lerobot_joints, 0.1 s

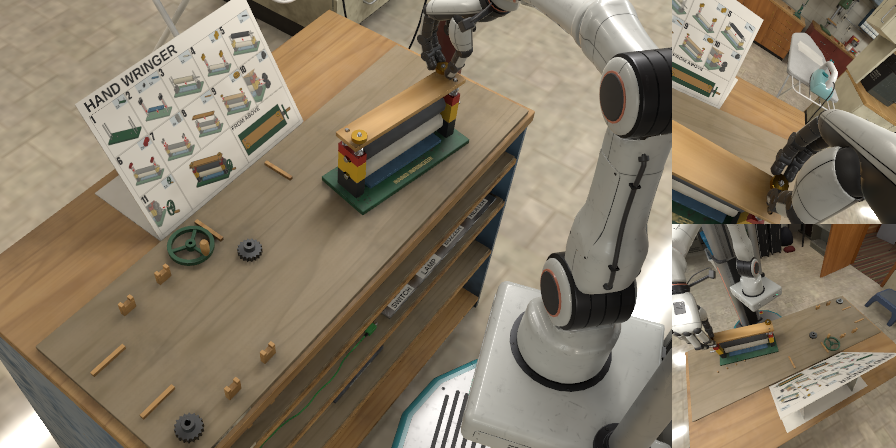R joints 61 1 109 14 46 -55, 399 -443 191, 0 1 -100, 83 -55 0, 19, tips 23 45 176, 34 84 178, 9 87 178, -14 57 89, -30 56 80. Torso joints 410. Camera 212 754 1172, 20 -59 -78, -94 -33 1
{"j1.pos": 61.1, "j2.pos": 0.9, "j3.pos": 108.8, "j4.pos": 14.3, "j5.pos": 46.4, "j6.pos": -55.4, "grip.pos": 14, "thumb_x.pos": 22.5, "thumb_y.pos": 45.4, "thumb_z.pos": 176.3, "index_x.pos": 33.6, "index_y.pos": 84.4, "index_z.pos": 177.6, "middle_x.pos": 8.6, "middle_y.pos": 86.7, "middle_z.pos": 177.8, "ring_x.pos": -13.8, "ring_y.pos": 57.2, "ring_z.pos": 89.4, "little_x.pos": -29.7, "little_y.pos": 56.3, "little_z.pos": 79.9, "t1.pos": 410.1}

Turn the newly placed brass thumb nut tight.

{"j1.pos": 58.2, "j2.pos": -1.2, "j3.pos": 111.2, "j4.pos": 5.0, "j5.pos": 40.3, "j6.pos": -35.2, "grip.pos": 3, "thumb_x.pos": 26.4, "thumb_y.pos": 79.5, "thumb_z.pos": 163.2, "index_x.pos": 30.6, "index_y.pos": 67.6, "index_z.pos": 171.6, "middle_x.pos": 7.7, "middle_y.pos": 68.8, "middle_z.pos": 169.8, "ring_x.pos": -13.8, "ring_y.pos": 57.3, "ring_z.pos": 85.3, "little_x.pos": -28.8, "little_y.pos": 56.7, "little_z.pos": 76.8, "t1.pos": 410.0}
